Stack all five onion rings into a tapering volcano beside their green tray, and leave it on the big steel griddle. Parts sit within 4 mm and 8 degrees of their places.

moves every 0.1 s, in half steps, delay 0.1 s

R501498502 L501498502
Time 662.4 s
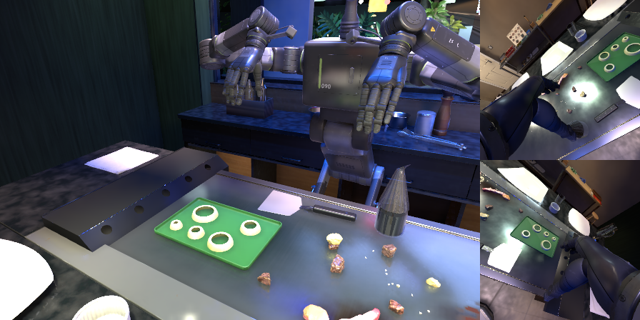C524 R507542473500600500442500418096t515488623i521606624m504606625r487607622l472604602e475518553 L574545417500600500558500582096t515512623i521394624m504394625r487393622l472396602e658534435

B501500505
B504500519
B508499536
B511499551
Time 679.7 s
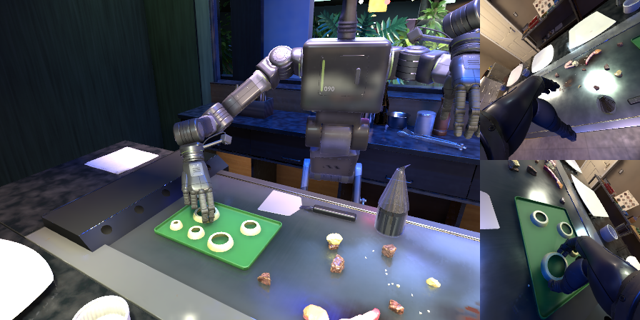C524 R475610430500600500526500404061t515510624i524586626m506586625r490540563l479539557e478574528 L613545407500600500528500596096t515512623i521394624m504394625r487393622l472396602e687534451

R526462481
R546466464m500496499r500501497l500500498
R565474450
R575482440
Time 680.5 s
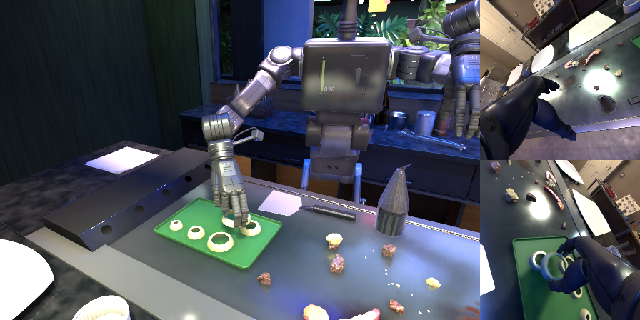C524 R501602409500600501526501404060t515510624i524585625m506584625r491541559l479540554e490572507 L613545407500600500528500596096t515512623i521394624m504394625r487393622l472396602e687534451

R581502438
R580504437
R578508438
R572510443498502501500
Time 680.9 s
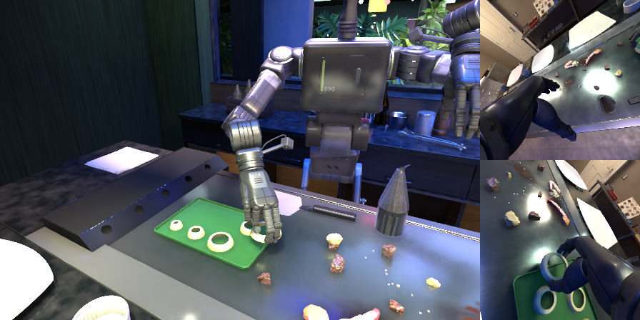C524 R518604395500600501526501404060t515510624i524585625m506584625r491541559l479540554e503569494 L613545407500600500528500596096t515512623i521394624m504394625r487393622l472396602e687534451

R560512454
R547512466
R531512478
R518510487
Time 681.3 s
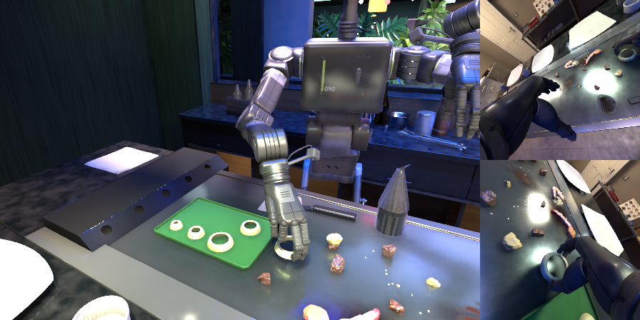C524 R529607387500600501526501403060t515510624i524585625m506584625r491541559l479540554e513565487 L614545407500600500528500596096t515512623i521394624m504394625r487393622l472396602e687534451

hold
R501500502
hold
Rt499506500
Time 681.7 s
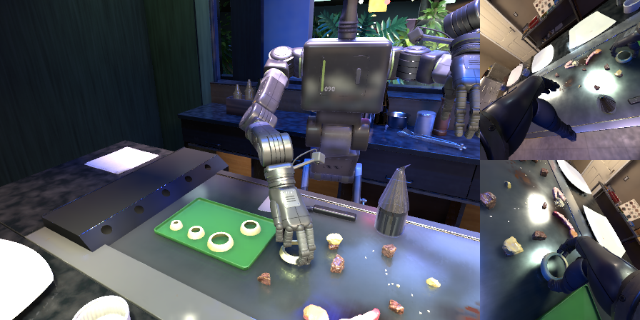C524 R530608386499600500526500403060t515510624i524585625m506584625r491541559l479540554e514565486 L613545407500600500528500596096t515512623i521394624m504394625r487393622l472396602e687534451

hold
hold
R497496502
hold
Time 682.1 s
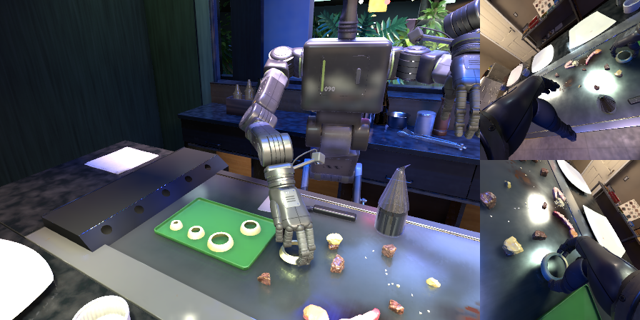C524 R530608386499600500526500403060t515510624i524585625m506584625r491541559l479540554e514565486 L613545407500600500528500596096t515512623i521394624m504394625r487393622l472396602e687534451

hold
hold
R500508503
R500516503
R500518503
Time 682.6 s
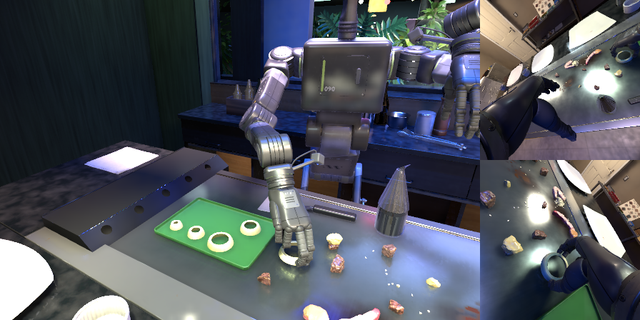C524 R529610386500600500525500403060t515510624i524585625m506584625r491541559l479540554e514566486 L614545407500600500528500596096t515512623i521394624m504394625r487393622l472396602e687534451

R500510503t500504500i500498500m500498500
R498506504t500501500i500499500m500499500
Rt500499500i500501500m500501500
Rt500499500i500502500m500501500
